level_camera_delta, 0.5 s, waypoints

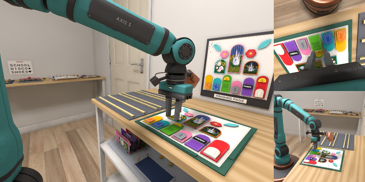R 134 193 441, 0 100 1, -61 -1 79, 27. Base. Camera 249, 0 23 97, 100 -1 0

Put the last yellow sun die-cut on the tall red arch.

R607512412499500499494 B500500500
